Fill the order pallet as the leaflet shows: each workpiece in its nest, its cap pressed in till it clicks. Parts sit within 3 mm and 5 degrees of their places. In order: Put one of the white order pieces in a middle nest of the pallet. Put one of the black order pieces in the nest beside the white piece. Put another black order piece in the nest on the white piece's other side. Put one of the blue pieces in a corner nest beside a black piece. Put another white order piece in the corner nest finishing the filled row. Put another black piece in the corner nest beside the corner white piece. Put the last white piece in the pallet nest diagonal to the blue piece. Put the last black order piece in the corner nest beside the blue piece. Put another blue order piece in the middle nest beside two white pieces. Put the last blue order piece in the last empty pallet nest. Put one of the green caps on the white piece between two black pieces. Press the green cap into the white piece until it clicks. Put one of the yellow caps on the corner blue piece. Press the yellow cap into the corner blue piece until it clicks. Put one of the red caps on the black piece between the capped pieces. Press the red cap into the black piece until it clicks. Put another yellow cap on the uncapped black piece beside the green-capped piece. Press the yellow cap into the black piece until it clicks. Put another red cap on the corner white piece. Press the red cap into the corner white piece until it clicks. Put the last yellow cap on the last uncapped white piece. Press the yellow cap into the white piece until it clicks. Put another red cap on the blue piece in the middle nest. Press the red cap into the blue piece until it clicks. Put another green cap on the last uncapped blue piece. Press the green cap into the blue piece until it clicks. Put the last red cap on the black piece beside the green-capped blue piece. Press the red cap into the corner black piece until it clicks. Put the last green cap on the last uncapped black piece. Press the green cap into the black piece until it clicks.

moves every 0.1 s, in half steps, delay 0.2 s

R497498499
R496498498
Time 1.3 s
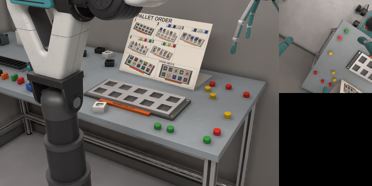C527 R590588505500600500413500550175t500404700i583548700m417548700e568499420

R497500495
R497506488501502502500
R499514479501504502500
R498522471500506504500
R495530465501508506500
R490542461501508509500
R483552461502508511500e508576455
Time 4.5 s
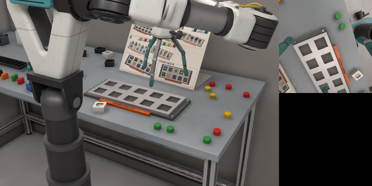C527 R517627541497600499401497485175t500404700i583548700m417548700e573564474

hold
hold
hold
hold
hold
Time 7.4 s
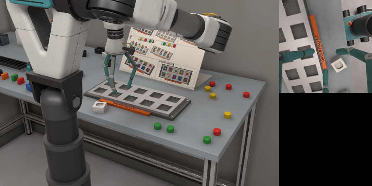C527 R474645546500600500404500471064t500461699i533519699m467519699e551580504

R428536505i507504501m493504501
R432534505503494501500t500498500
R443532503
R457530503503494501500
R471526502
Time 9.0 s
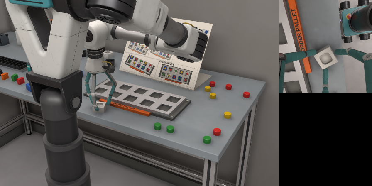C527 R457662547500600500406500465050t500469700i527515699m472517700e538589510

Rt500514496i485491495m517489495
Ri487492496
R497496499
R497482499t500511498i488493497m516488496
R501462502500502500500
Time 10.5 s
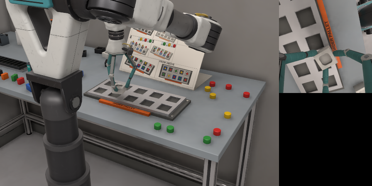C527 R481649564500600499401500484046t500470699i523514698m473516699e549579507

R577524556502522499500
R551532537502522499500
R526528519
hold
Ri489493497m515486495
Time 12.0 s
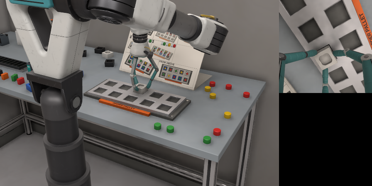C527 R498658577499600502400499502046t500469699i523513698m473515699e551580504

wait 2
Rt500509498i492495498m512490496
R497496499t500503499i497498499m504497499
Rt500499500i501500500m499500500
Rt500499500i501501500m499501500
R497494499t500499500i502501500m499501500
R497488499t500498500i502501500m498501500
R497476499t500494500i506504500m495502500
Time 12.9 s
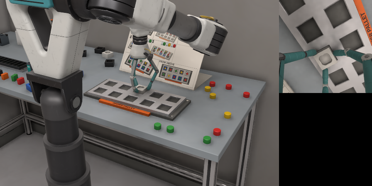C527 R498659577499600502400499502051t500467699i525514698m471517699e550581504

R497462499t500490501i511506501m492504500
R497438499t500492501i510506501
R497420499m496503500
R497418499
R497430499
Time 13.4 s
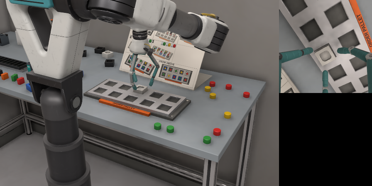C527 R498651578499600502400499502072t500457700i537521699m463521699e552577504

R497454499
R497474499
hold
hold
hold
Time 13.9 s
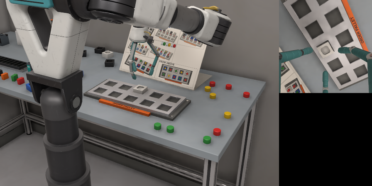C527 R498642577499600502400499502073t500457700i537521699m462522699e553574506

hold
B501502503
B505506511
B511514522
B516522534
B521530545
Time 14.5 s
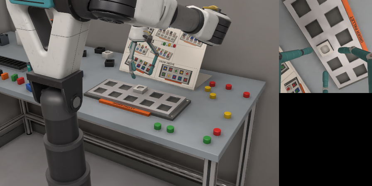C527 R497642579499600502400499500073t500457700i537521699m462522699e552574508

B525536555
B529541564
B531545571
B534548577
B535550580
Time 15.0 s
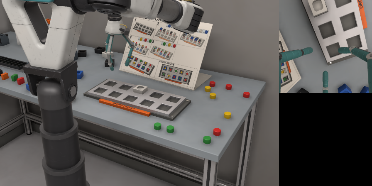C527 R463642608499600502402499481073t500457700i537521699m462522699e527573556

B535551581
B535551580
B534550578
B532547574
B529543568
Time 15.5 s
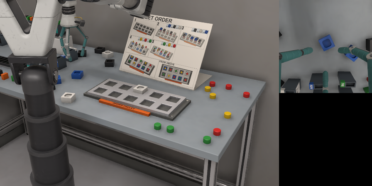C527 R412642635498600501410499456073t500457700i537521699m462522699e492573597

B526537560
B523531550
B518524539
B513517528
B507510516
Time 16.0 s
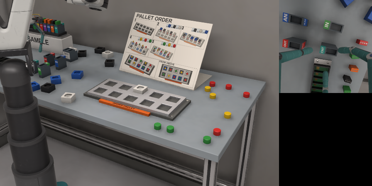C527 R357642648498600501424499435073t500457700i537521699m462522699e445573631

hold
hold
hold
hold
hold
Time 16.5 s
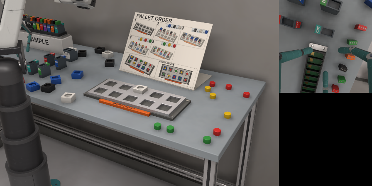C527 R349642648498600501427499432073t500457700i537521699m462522699e439573634

hold
hold
hold
hold
hold
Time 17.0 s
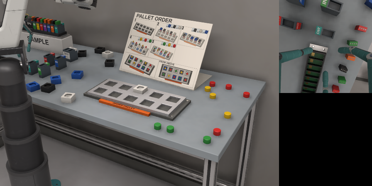C527 R349642648498600501427499432073t500457700i537521699m462522699e438574634

R514498509502506500500
R532498523502512498500
R562500546502518498500
R585502563502520498500
R605502577504520499500
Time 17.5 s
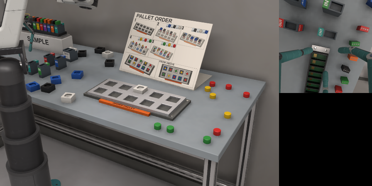C527 R352642650498600502424500435073t500457700i537521699m462522699e440573634

R614502583504520499500
R617502586504522499500
R615502585504522499500
R615502585505520497500
R615502585505520497500
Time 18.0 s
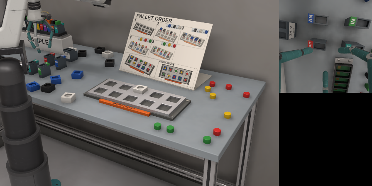C527 R376643668499600504415501448073t500457700i537521699m462522699e458570631

R617502586503520496500
R617500588504520499500
R617500588504520499500
R617500586505520497500
R615502585505520497500
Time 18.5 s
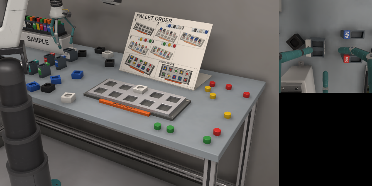C527 R400644687501600506408503460073t500457700i537521699m462522699e469567627

R615502585505522497500
R615502587504522499500
R617506586505520497500
R614518583505520497500
R605530577505520497500
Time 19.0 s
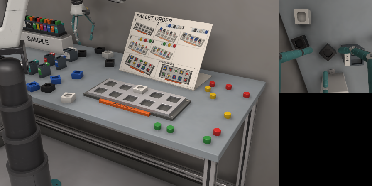C527 R424645705503600508403505474073t500457700i537521699m462522699e473565626

R578544557505520497500
R550550535507520497500
R522540513
R507522504504508499500
hold
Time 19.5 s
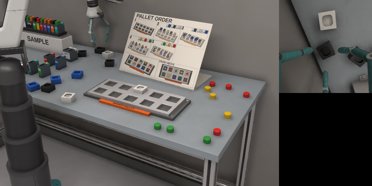C527 R439652716506599509401507487073t500457700i537521699m462522699e470566628

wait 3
R499496496
R499498496
R500514492
R500530488
R500542488
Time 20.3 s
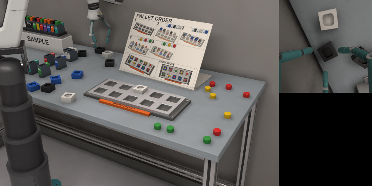C527 R439654717506599510401507489073t500457700i537521699m462522699e470567627

R500542492
R499528496
hold
hold
hold
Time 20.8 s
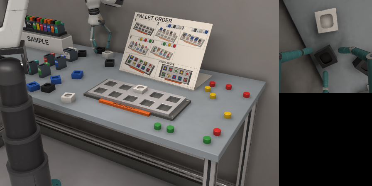C527 R440662715506599510401507489073t500457700i537521699m462522699e468570627

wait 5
Rt500506500i495497500m505497500
Rt500511500i490494500m510495500
R499496496t500512500i490494500m510494500
Rt500511500i491495500m510494500
Rt500505499i495497499m505497499
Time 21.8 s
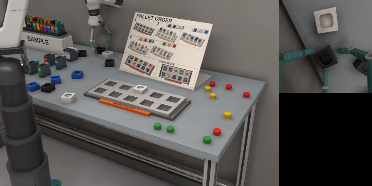C527 R440662715506599510401507489057t500465700i530517699m469518699e468570627

Rt500508497i490494497m511493497
Rt500513496i485491495m518488494
hold
Ri486493496m516488495
R498492498
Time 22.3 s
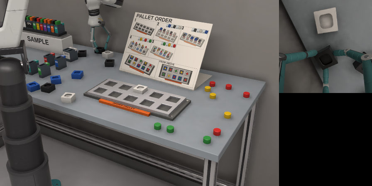C527 R440662715506599510401507489046t500470699i524514698m473517699e469570627

R496478497
R497458495
R502430480500502500500
R507412457
R516416422500504500500
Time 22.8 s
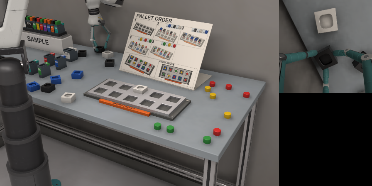C527 R439659715506599510401507489046t500470699i524514698m473517699e471568626

R525434391m515487495
R530460367
R531478359498502500500
R532490354
R532494354498504500500
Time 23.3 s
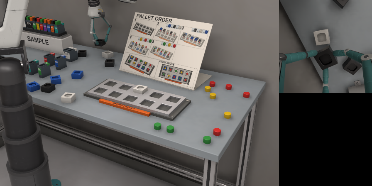C527 R444646698507599511401508491046t500470699i523514698m473516699e491563614

R532496354i488494497m516487495
R532498354498504502500
R532498354
R534498354
R536496356498502500500
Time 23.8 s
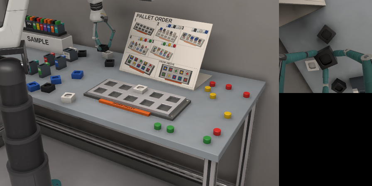C527 R451645669507599511401508493046t500470699i523514698m473516699e508556596

R542496358498504500500
R547498361
R555498362
R563498366498504502500
R568496369e527404391
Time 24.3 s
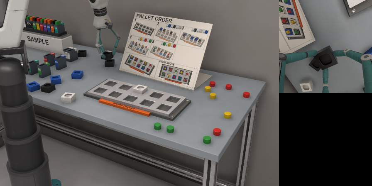C527 R459646641507599511400508495046t500470699i523514698m473516699e519543577

R573496374e516400391
R579496377498502500500e509398389
R584496381498504500500e498398393
R588496381
R589496386
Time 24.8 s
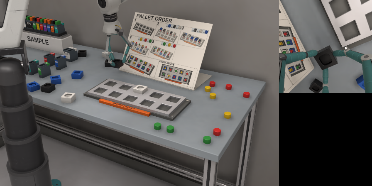C527 R474646615507599510400508497046t500470699i523514698m473516699e523522555

R591496386498502500500
R593496387498504500500
R593498387
R593500387500504500500m516486494
R591504388
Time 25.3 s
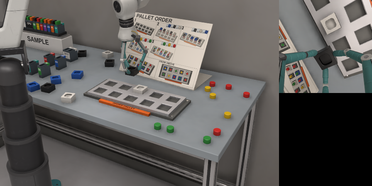C527 R493645592507599509400507499046t500470699i523514698m473516699e518503537

R590514392500504500500
R584528399
R563542425
R538550455500502498500i490494497m516487495
R514538480
